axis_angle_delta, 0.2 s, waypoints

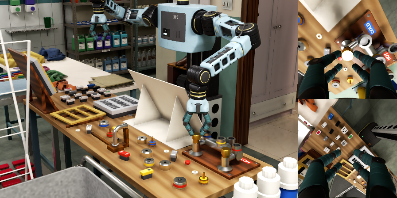R 321 -400 355, 0 0 -100, -71 71 0, 27, tips 19 -22 131, 19 22 131, -19 22 131, -19 -22 131. L 418 523 115, 0 0 -100, -77 64 0, 26, tips 18 21 131, 19 -22 131, -19 -20 131, -19 20 131. Base. Camera 1361 1524 684, -55 -77 -31, -81 58 -1

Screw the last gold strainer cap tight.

right thumb: 0.0 0.0 0.0; index: 0.0 0.0 0.0; middle: 0.0 0.0 0.0; ring: 0.0 0.0 0.0
left position: -0.4 -0.5 -0.9; rotation: -0.85 0.50 0.17 0.1; gripper: 2.4; thumb: 0.0 0.0 0.0; index: 0.0 0.1 0.0; middle: 0.0 -0.1 0.1; ring: 0.0 0.1 0.1
base: 0.0 0.0 0.0
